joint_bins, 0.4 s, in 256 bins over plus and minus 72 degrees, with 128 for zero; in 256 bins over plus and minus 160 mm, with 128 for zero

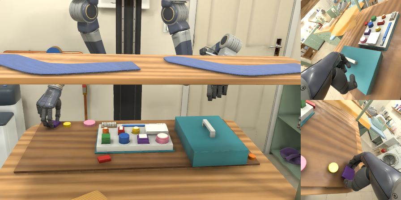R joints 45 -17 -15 114 3 -62 -12, 366 -323 24, 0 0 -100, 93 -36 0, 36, tips 15 18 124, 24 70 125, 6 70 125, -10 40 66, -21 39 59. L joints 45 25 -17 101 41 -102 -46, 455 310 151, 0 0 -100, -82 58 0, 11, tips 18 -28 107, 17 -66 108, 6 -44 74, -10 -40 66, -21 -39 60. Torso joints 688. Base. Camera 1468 -67 541, -93 12 -35, 11 99 4

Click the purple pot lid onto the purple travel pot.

126 131 125 136 125 118 133 53 128 130 127 128 125 128 127 126 128 128 128 126 129 128 125 128 128 128 128 128 128 128 31 128 128 128 128 128 128 128 128 128 128 128 128 128 128 128 128 128 128 128
